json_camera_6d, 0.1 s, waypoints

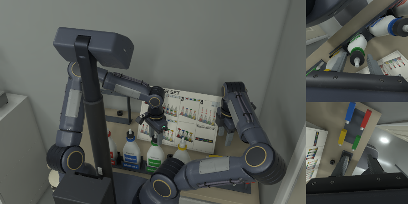R 288 145 1111, 0 82 57, 23 55 -80, 52. L 12 163 1235, 0 83 56, -55 -47 69, 52. Base. Camera 1891, -1 -82 -57
{"right": {"position": [0.288, 0.145, 1.111], "rotation": [0.972, -0.138, 0.190, 0.235, 0.553, -0.799], "gripper": 0.052}, "left": {"position": [0.012, 0.163, 1.235], "rotation": [-0.832, 0.313, -0.457, -0.554, -0.469, 0.688], "gripper": 0.052}, "base": [0.000, 0.000, 0.000]}

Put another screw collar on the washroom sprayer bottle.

{"right": {"position": [0.287, 0.145, 1.111], "rotation": [0.974, -0.136, 0.183, 0.228, 0.553, -0.801], "gripper": 0.052}, "left": {"position": [0.012, 0.162, 1.234], "rotation": [-0.837, 0.311, -0.450, -0.547, -0.472, 0.691], "gripper": 0.052}, "base": [0.000, 0.000, 0.000]}
